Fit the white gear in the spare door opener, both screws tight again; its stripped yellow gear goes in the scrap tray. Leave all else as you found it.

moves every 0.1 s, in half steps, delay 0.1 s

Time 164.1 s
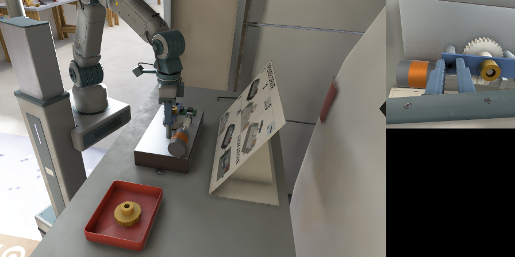C534 R485615428500600500489500599015e421531481

R498504499501380502500
R499502498502396499484e488498495
R499502498502474499500
R499502496500562500500
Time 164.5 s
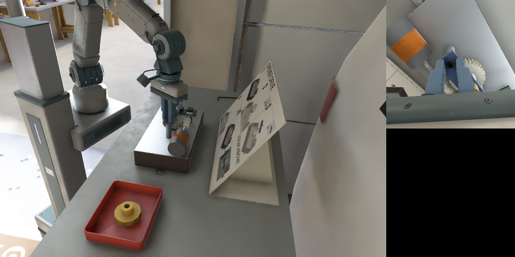C534 R485615428500600500420500560015e418531478

R498502499498612501500
R498502499500622500500
R498502499500622500500
R498502499500622500500
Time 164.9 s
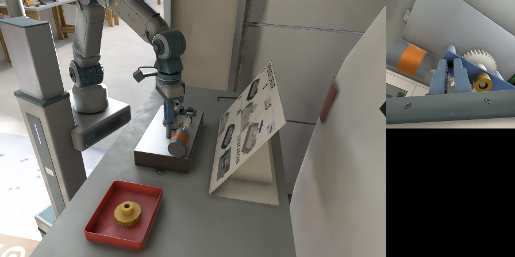C534 R486615428500600500468500595009e420531480

R498502499500622500500e511494522
R498502499500622500500
R498504499500620500500
R498502499500620500500
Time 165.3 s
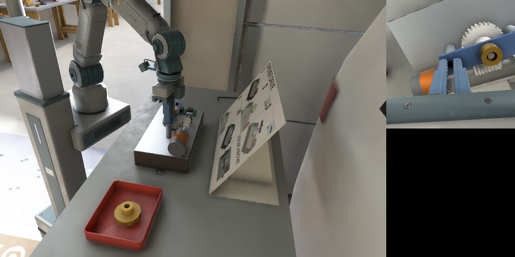C534 R486615427500600500551500586008e423531482

R498502499500622500500
R498502501500622500500
R498502501500620500500e510498520
R498502501500620500500
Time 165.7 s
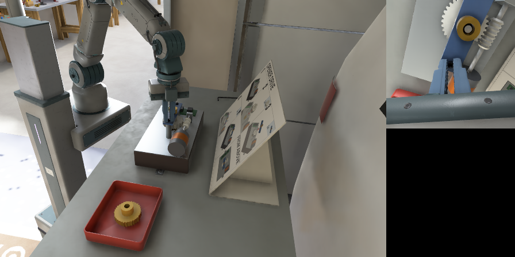C534 R486615427500600500599500517008e426531486

R498502501500620500500
R498502501500620500500
R498502501500620500500
R498502499500620500500
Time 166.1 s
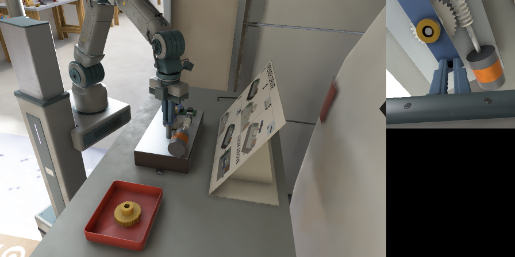C534 R486615427500600500577500437008e428531488

R499502498500620500500
R499502498500622500500e511500524
R499502498500622500500
R499502498500612500500
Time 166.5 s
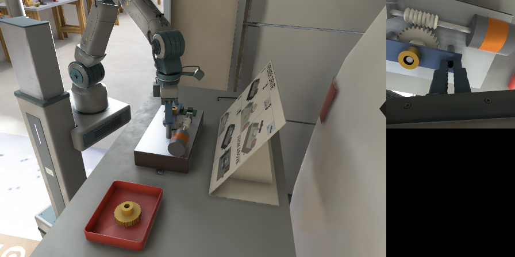C534 R486615428500600500503500400008e432532491

R499502498500572500500
R499502498500530500500
hold
hold
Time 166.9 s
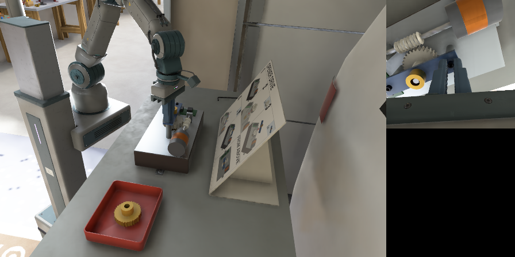C534 R486615428500600501451501413009e434533493

R499504498500500500510
R499504498500500500508
R499502498
hold
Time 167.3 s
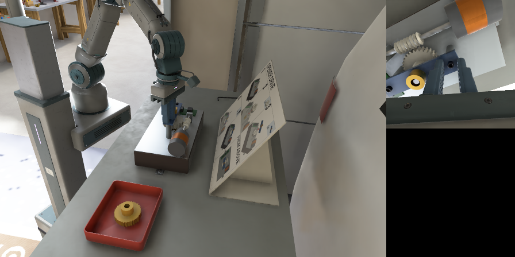C534 R486615428500600501450500413017e434533493

R499498498
R499482498500498500500
R502464501500494500500
R519456521500472500500
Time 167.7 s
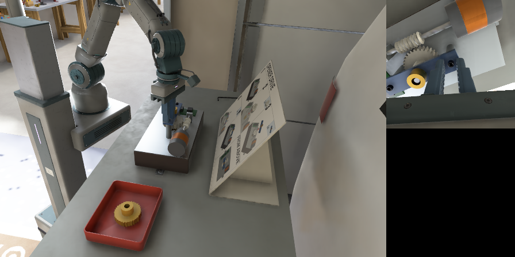C534 R486613428500600501451500413017e433533493

R539464547500446500500
R550488571500424500500
R551508581500414500500
R551522587502408499500
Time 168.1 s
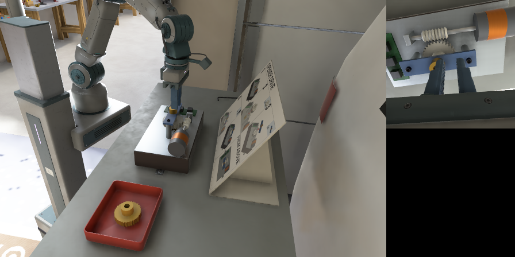C534 R492606437500600500483500402017e431531496

R550530590502408499500e499494523
R547532588500408500500e502496520
R547530588500408500500
R548530590500408500500
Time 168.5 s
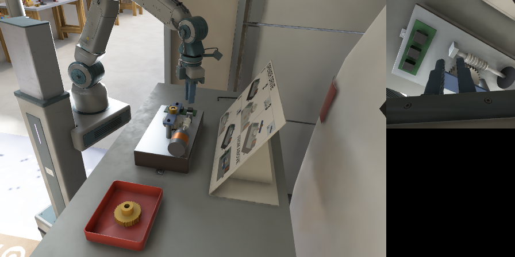C534 R502611455500600500547500412017e430529500

R548532592502408499500
R548532590502408499500
R550532590502408499500
R550530590500408500500
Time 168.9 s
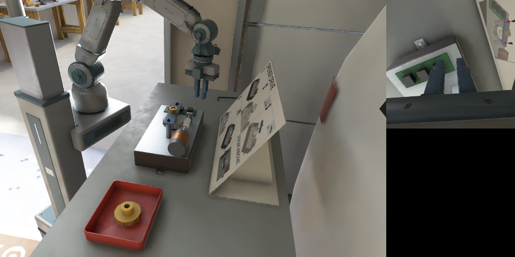C534 R512617475500600500591500459017e433530503

R548530590500408500500
R548530590500408500500
R547532588500408500504e545528512
R548532590500408500500
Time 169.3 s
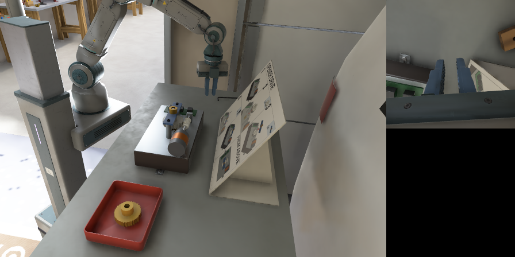C534 R522623494500600500597500524017e439533506

R549530588502408499507
R550530590502408499500
R547530588500410500503
R547530586500412500500
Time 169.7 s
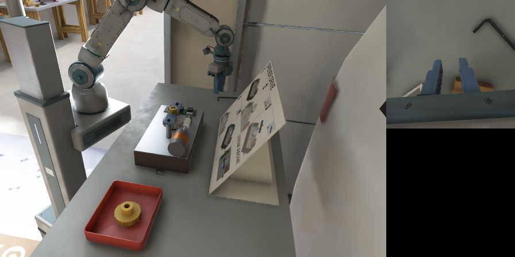C534 R532629513500600500561500579024e448539508

R543528581500418500500
R533522561500436500500
R521516542500456500500
R510508520499476498500
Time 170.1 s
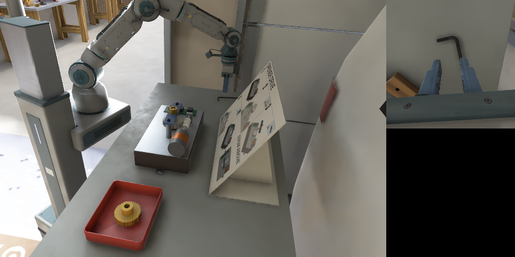C534 R541635530500600500509500600027e457547512

R504504505
R499500498502500499500
hold
hold
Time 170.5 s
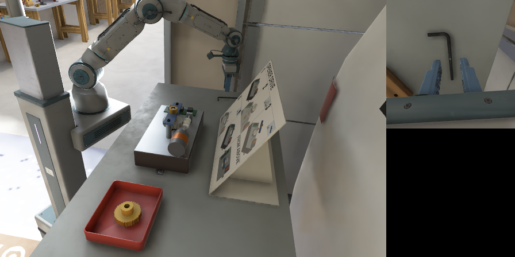C534 R542635533500600500498500600027e458548512

R493522498500500500492
R489542497500500500489
R489550497e523522506
R493540496500502500500
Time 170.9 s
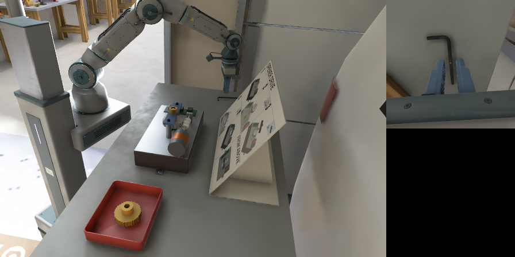C534 R542639533500600500499500600016e459549512

R496522495
hold
hold
hold
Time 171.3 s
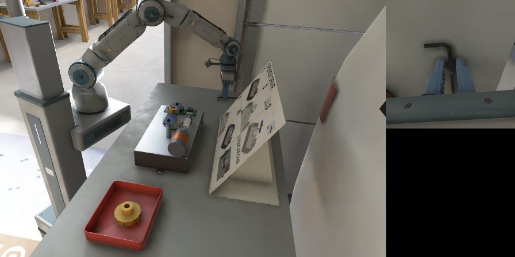C534 R541645532500600500500500600016e460550511

R499502498
R499504498
R499506498500498500500
R498508499
R498510499
R498510499
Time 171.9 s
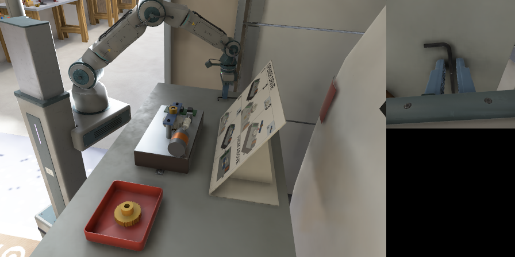C534 R541645533500600500499500600016e460550511

R498502499
hold
hold
hold
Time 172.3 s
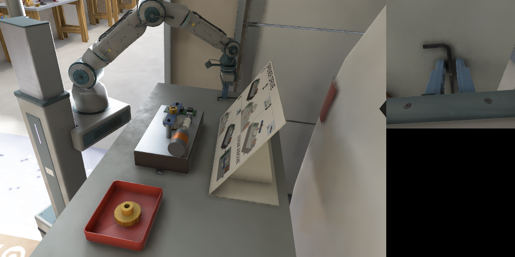C534 R541646533500600500499500600015e461550511

R499502498
hold
R499502498500500500484
hold
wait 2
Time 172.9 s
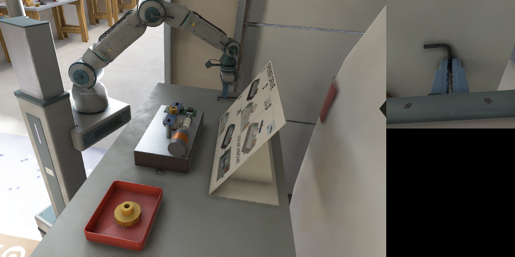C534 R541646533500600500499500600005e461551511

hold
R499486496
R499464496
R493442485503504495500
R485432469507510489500
R473436443513516481500
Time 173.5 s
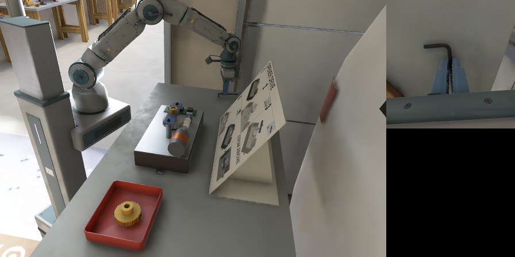C534 R541639532501600500500500600005e458548511

R464450421517522474500
R458462408522524470500
R457464406524524470500
R457462406524526470500
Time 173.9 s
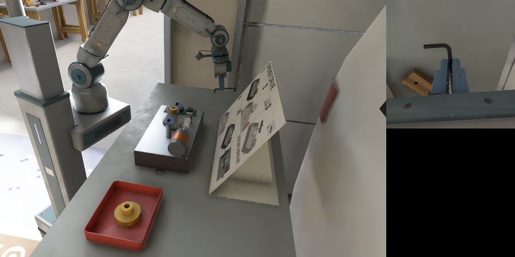C534 R535628518519598511513487598005e441535503

R458462408527526471500
R456462409527524473500
R457462406529522472500e433482466
R455462407530522474500e438488468
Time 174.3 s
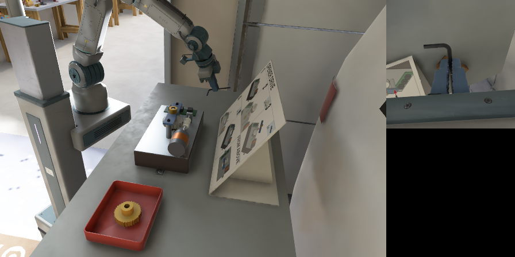C534 R527620499541588523525465590005e423527495

R454462403532522474500
R455460405534520475500
R455460407534518475500
R457460406537516476500
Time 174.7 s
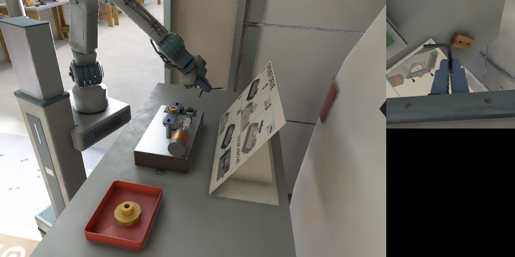C534 R518611480561572533529441575005e410525488

R457460406537516476500
R457460404537516476500
R455462405537514476500e476514453
R455466405539510478500
